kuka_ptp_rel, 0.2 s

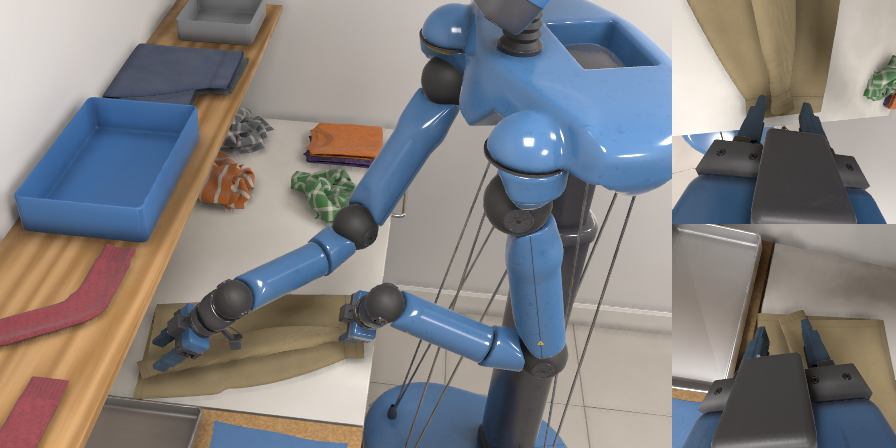R joints -32 38 56 -33 -63 34, 717 60 845, 69 -14 -71, 1 -98 20, 48. L joints -17 -22 134 29 -88 11, 323 27 835, 20 -57 -80, -26 -82 52, 48. Torso joints 617. Base. Camera 570 1248 2083, -14 -78 -62, -99 16 2

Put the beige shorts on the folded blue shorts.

R: PTP_REL {A1 -0.28, A2 -0.54, A3 2.23, A4 0.70, A5 -1.46, A6 -0.23}
L: PTP_REL {A1 -0.53, A2 0.22, A3 1.67, A4 -2.16, A5 -1.93, A6 1.57}
